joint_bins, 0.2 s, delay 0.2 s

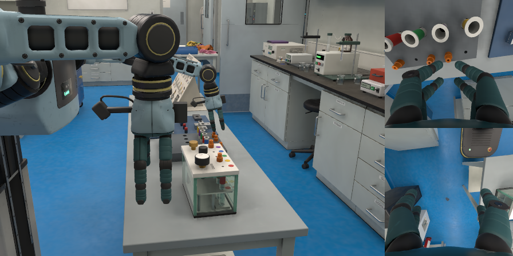R joints 23 109 -15 124 -71 88 117, 350 -382 279, 0 0 -100, 0 100 0, 112, tips 19 -66 131, 19 66 131, -19 66 131, -19 -66 131. L joints 80 59 -97 64 92 -62 -90, 572 457 84, 20 -2 -98, 9 100 0, 21, tips 18 18 131, 19 -18 131, -19 -18 131, -19 18 131. Torso joints 729. Base. Camera 375 -918 540, 6 95 -32, 100 -7 0

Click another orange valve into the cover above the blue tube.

128 128 128 128 128 128 128 255 128 128 128 128 128 128 128 128 128 128 128 128 128 127 128 127 128 128 128 48 128 128 128 128 128 128 128 128 128 128 128 128 128 128 128 128
